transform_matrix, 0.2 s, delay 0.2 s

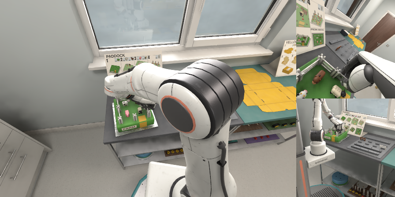R 479 241 117, 2 -8 -100, 49 -87 8, 0, tips 21 53 176, 34 75 177, 9 72 177, -14 61 79, -31 60 72. Base. Camera 18 169 744, 64 9 -76, 14 -99 0
matrix: 0.872 0.490 0.025 0.479 0.490 -0.868 -0.081 0.241 -0.018 0.083 -0.996 0.117; gripper: 0.000; thumb: 0.021 0.053 0.176; index: 0.034 0.075 0.177; middle: 0.009 0.072 0.177; ring: -0.014 0.061 0.079; little: -0.031 0.060 0.072
base: 0.000 0.000 0.000

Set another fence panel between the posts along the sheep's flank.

matrix: 0.872 0.490 0.025 0.479 0.490 -0.868 -0.080 0.241 -0.018 0.082 -0.996 0.119; thumb: 0.021 0.054 0.176; ring: -0.015 0.061 0.080; little: -0.031 0.059 0.073
